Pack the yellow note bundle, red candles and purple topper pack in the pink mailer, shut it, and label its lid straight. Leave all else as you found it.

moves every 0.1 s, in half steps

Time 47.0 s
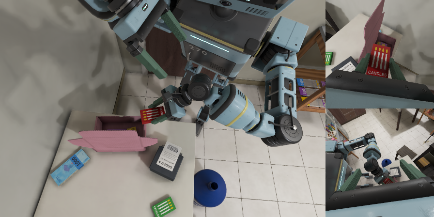C563 R507580326565571472462498408110e464601390 L490664325429568484478500597053e597647306

L434584518e442538519
L432580512498496501500
L427580505500496500500
L423578499500494500500
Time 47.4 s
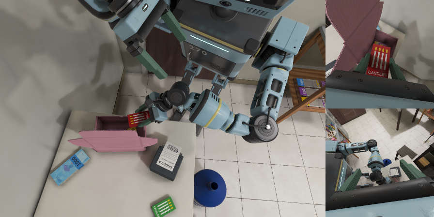C563 R507580326565571472462498408110e464601389 L474682328429568481474500597053e584656311

L424574493
L423570489498496501500
L427562484500496500500
L439548484501496502500
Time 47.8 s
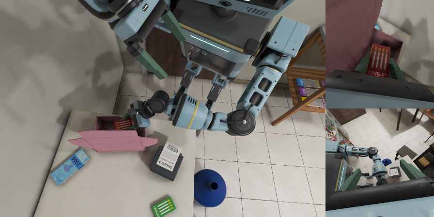C563 R507580326565571472462498408110e464601389 L458698326430569479471500596053e571663320

L459530488
L481514491
hold
L500500500500498500500
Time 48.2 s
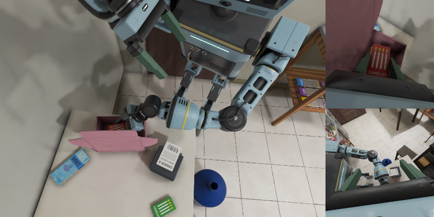C563 R507580326565571472462498408110e464601389 L453702324430568479471500596053e567664324

L500500500
hold
hold
hold
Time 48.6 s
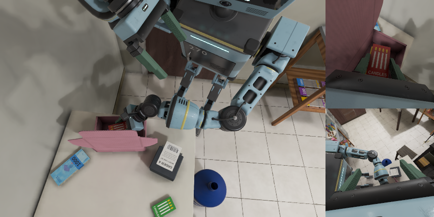C563 R507580326565571472462498408110e464601390 L452702324430568478470500595053e567664324

L492512496
L484528494
L481546494
L483554493
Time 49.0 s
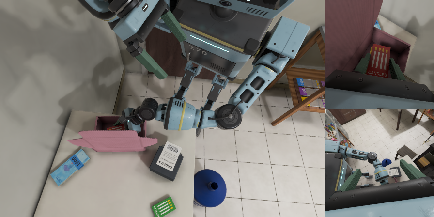C563 R507580326565571472462498408110e464601390 L449710323430568478470500595053e564667327

L491552494e490516517
L497540500
L500530500
R500502500 L500524500500500500516
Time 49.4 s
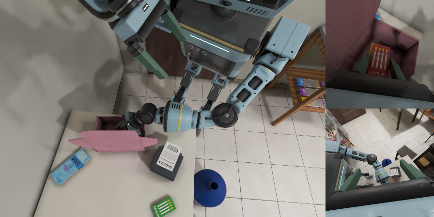C563 R507580326565571472462498408110e464601390 L448718322430568478470500595056e563670330

L502512499
hold
L500500500
hold
hold
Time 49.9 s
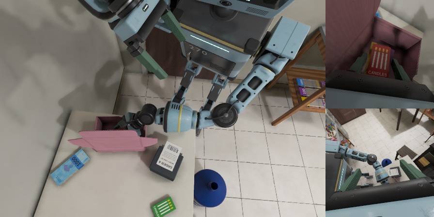C563 R507580326565571472462498408110e464601390 L449719322430568478470500595069e563671330

R484514499500504500460 L500478500
R467530499503510500460 L504452502500502500500
R444548498503516500460 L516428508500506503500
R432560497501520502460 L530412521500510507500
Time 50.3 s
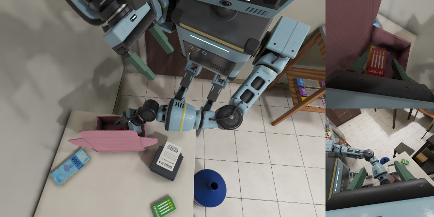C563 R498588325562571467453499412073e457606391 L451707324428567480473500596069e565667326

R426570497504522502465 L537406535500516510500
R424574498504522502500 L540404545501518512500e546468457
R424578498504522502500 L542406548501520512500e544466461
R426580499504524502500 L546406546502522513500e548468463
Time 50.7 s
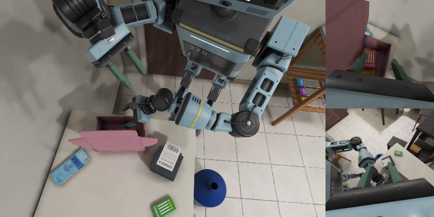C563 R482604325554573459439501421045e444619398 L460686333421560490486497599069e575661317

R431582500504524502500 L556410526501522514500
R434584501504522502500 L566416502501524514500
R437588501504522502500 L573432472502524516500
R440588502504524502500 L577452447502524516500e606480466
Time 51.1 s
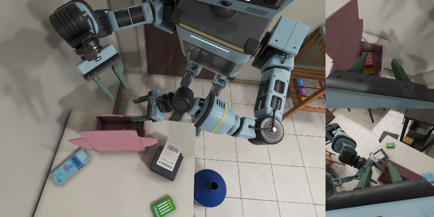C563 R468622325545575452426502433045e435631407 L474670331414551505503496600069e591656309

R442590502505524504500 L577466432501522514500e607480474
R444592504504524505500 L575472423501520514500
R447594506502524503500 L574480422502520513500
R449596507504524502500 L573486420501520512500
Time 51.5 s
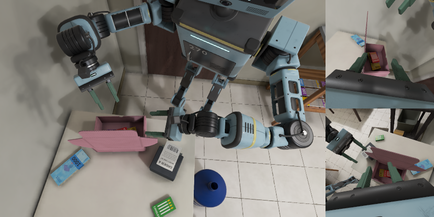C563 R456643326534577446415502448045e429642418 L491665315411543518519496598069e613654305

R450594506504522502500 L568490416499520513500
R450594506504522502500 L564500414501520514500
R450596506504524502500 L556514417501520514500
R449596505504524502500 L547522422501518512500
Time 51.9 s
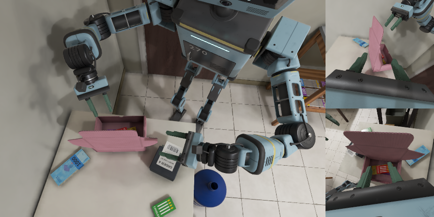C563 R445663327523579444407502464045e427651427 L504666297411534531533499594069e623662307

R450594506502522503500 L533522437500514510500
R449594507502522503500 L521516458499510506500
R450596509504524502500 L510510480500506503500
R451594508504524502500 L503502493
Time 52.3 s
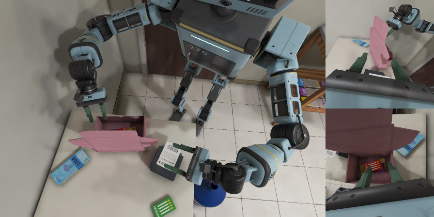C563 R434684328512581442402501480045e426658434 L509669289412530537539500592069e621666308

R451592508502522503500
R455582506501520502500
R465566506503518500500
R476546505501512502500
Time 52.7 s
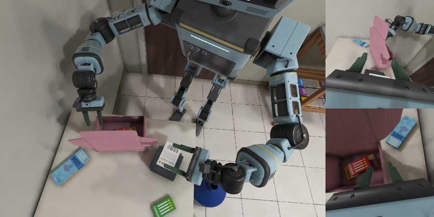C563 R425700329504582443400501495045e427664437 L508669289412531537539500592069e621666308

R488522501501506502500
hold
hold
hold
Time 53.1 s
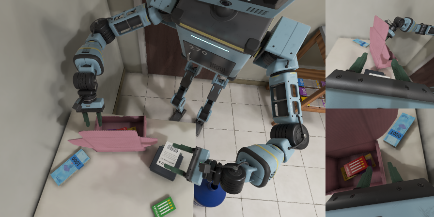C563 R424702329502582443400500496045e428665437 L508669289412531537539500592069e621666308

R499516498
R499532498
R499538498
R499536498
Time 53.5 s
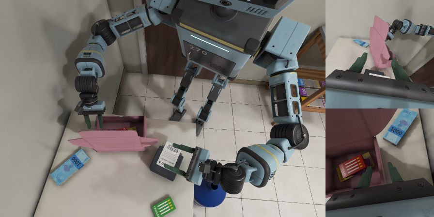C563 R424708329502582443400500496045e428667437 L508669289412531537539500592069e621666308

R500534500
R500528500
R500516500
hold
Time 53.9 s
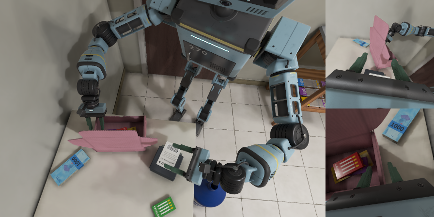C563 R423713329502582443400500496045e429669437 L508669289412531537539500592069e621666308

hold
R500500500500500500463
hold
hold
hold
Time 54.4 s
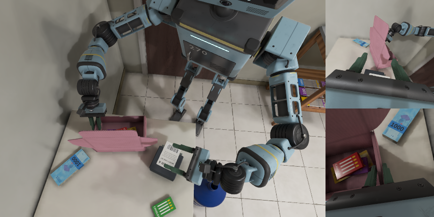C563 R423713329502582443400500496011e429669437 L508669289412531537539500592069e621666308

hold
hold
R503500500
R509500506500506500497
R517498510500512500500
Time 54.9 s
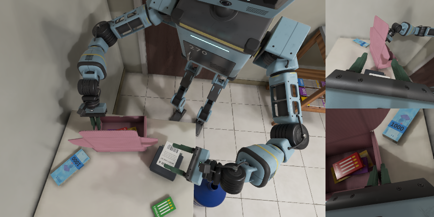C563 R424713329501582443400500498009e429669438 L508669289412531537539500592069e621666308

R527500517500520500500
R536500523500526500500
R544498527500530500500
R549498527500532500500
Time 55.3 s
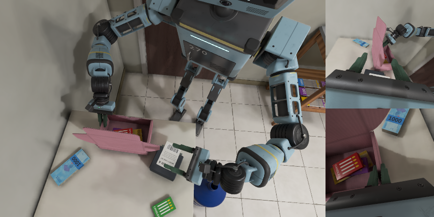C563 R432713334491582444401500516009e429670442 L508669289412531537539500592069e621666308

R548500525500530500500
R544498520500528500500e503508498
R533498515500520500500
R521498509500514500527
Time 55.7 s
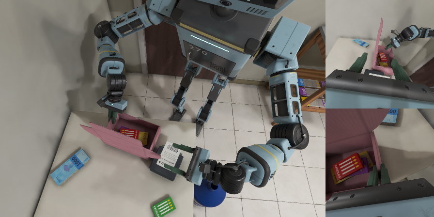C563 R441713338479582447407500536009e430672442 L508669289412531537539500592069e621666308

R514500505
hold
hold
hold
hold
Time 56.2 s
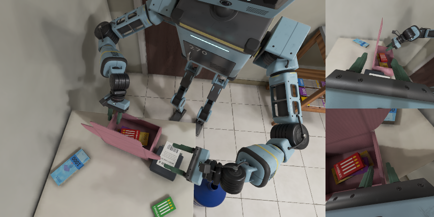C563 R442713339478582447408500539036e430673441 L508669289412531537539500592069e621666308

R500480500 L496514484500498500477
R500458500 L489530464
R504436495499496498500 L482546444500498500500
R509422489499490498500 L476554436
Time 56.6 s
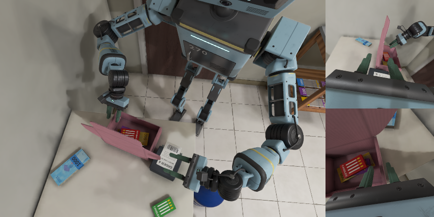C563 R443705339479582447407500538036e429670440 L506675282412531536538500593046e615668309

R518422480497478500500 L472548451500498500500
R527428473496468498500 L470534472
R532434472496464498500 L479516488
R532432472494464499500
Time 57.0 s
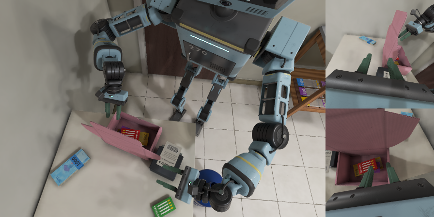C563 R448689334491581442402502517036e428665436 L501683275412531536538500593046e603668310

R532432472494464499500
R533432471496464498500e498470470
R532432472496464498500
R530432473496464498500
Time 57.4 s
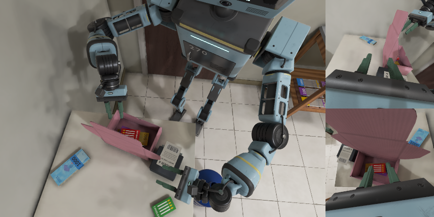C563 R455674328508579439401502490036e428659430 L501683274412531535537500593046e604668310

R532434472496464498500
R532434472494464499500
R533432474494464499500
R531432475496464498500
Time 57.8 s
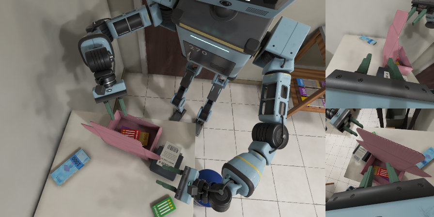C563 R462659322525577441407502463036e429654420 L501683274412531535537500593046e604668310

R531432475496464498500
R531434475496464498500
R530442473494464499500
R527450473494464499500
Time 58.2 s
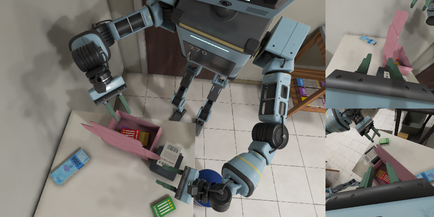C563 R469645317541574448421501439036e434647409 L501683275412531535537500593046e604668310

R522464469496464498500
R520478466496464498500
R518496463494464499500
R513512463494466499500
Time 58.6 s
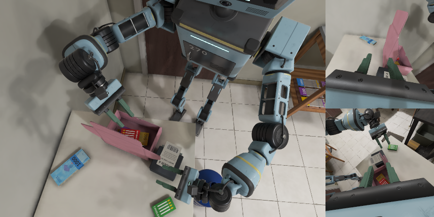C563 R473640310555572459440500420036e441642398 L501683274412531535537500593046e604668310

R509526461494466499500
R505534462497470500500
R503532470497476500500
R502522479497484500500
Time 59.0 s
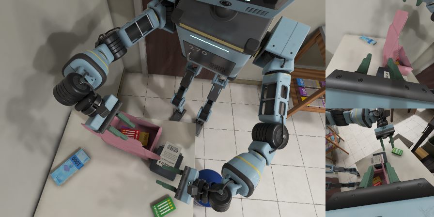C563 R475646302564571470460498408036e451639388 L501683274412531535537500593046e604668310

R500512490498492501500
hold
hold
hold
R499502498
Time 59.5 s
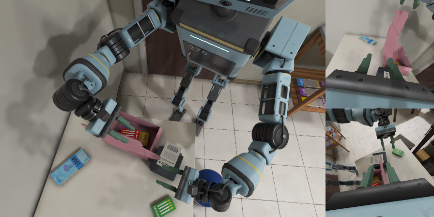C563 R475647301565571472463497407036e453638386 L501683275412531535537500593046e604668310

R499510498 L495504504
R500524500 L486508508
R500536500 L477512512
R499542498 L471512514
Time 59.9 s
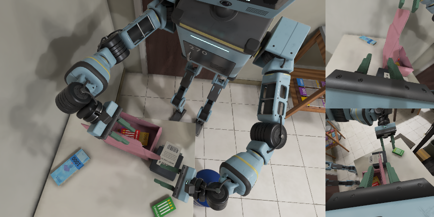C563 R475652301565571472463497407036e452641387 L498684276412531535537500593046e602669310

R500536500500500500464 L470512517
R500524500 L473510517
R502510499 L481508518
L490504517
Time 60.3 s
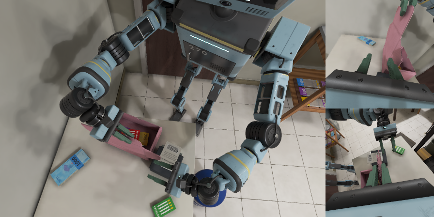C563 R475658300565571472463497407004e452645387 L492686280412531535537500593046e599670311

L499502516
R500500500 L503500515
L506500518
L508498524
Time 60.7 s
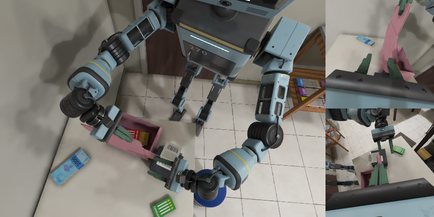C563 R475658300565571472463497407002e452645387 L493687283412531535537500593046e602672311

L505494528
L503492535500500500500
L496488540
L486488542
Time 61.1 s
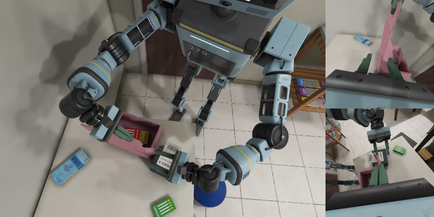C563 R475657301565571473464498407002e452645387 L493686290412531535536500593046e607673311

L476486539
L469486535
L461488528
L455496523
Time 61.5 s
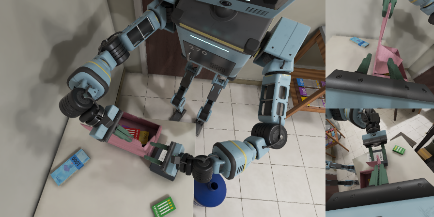C563 R474657301565571473464498407002e452645387 L487684297412531535537500593046e605673311

L454500518
L460502516
L463502514500500500460
L464500511500500500460
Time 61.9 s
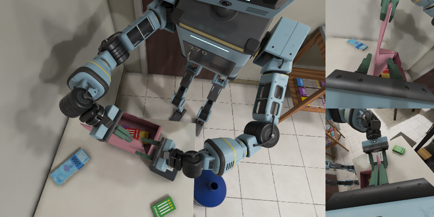C563 R474658301565571473463498407002e452645387 L479683301412531536537500593042e597673313

L471500504500498500460
L482500496500498500472
R503500498499500498540 L492502496
R504500495497502500540
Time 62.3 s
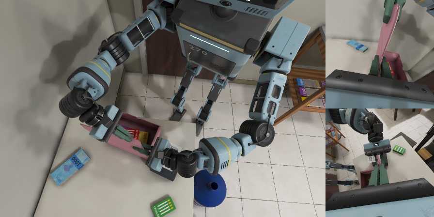C563 R475657301565571473464498407010e452645387 L475683301412531535537500593007e593672313

R500502497498502501540 L498500497
R498500501500502500540
R498500501500500500531
R500500500500500500500
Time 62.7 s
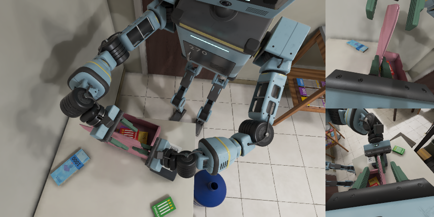C563 R475658300565571472463497407068e452645387 L475683300412531535537500593007e593672314

hold
hold
hold
R480496507501502502500
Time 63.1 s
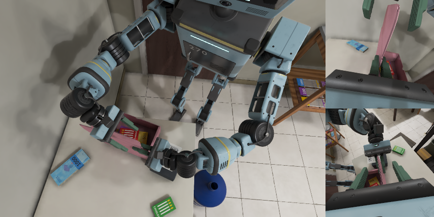C563 R475658300565571472463497407070e452645387 L475683300412531535537500593007e593672314

R459494515502506503500
R435492522502510503500 L502500499
R418492527504510505500
R406494531505512506500 L502502499
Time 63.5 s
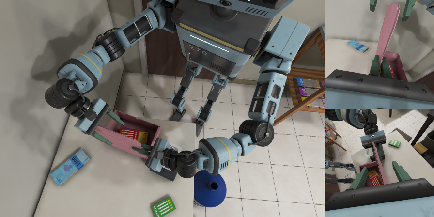C563 R459656306560574469457498410070e447643391 L475683300412531535537500593007e593672313

R405500532506512505500 L504502499
R403508533506514505500
R402510531505514506500 L504502499
R400512532505512506500 L503500498
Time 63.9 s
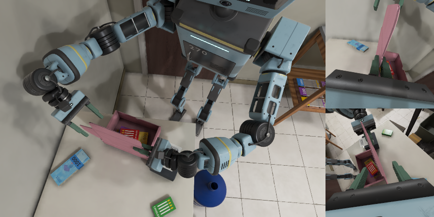C563 R438657313554577467448500415070e443639396 L476683300411531535537500593007e594672313

R405518529505512506500
R426544521506514508500
R453570514506516508500
R477588506505512506500
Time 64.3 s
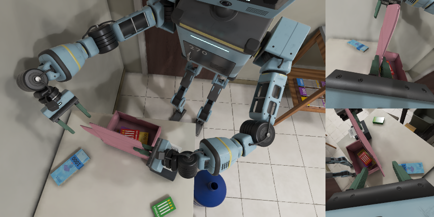C563 R424669317546581464439500421070e441640399 L476683300411531535537500593007e594672313

R498586501504508505500
R508568501
R507548507
R510522517
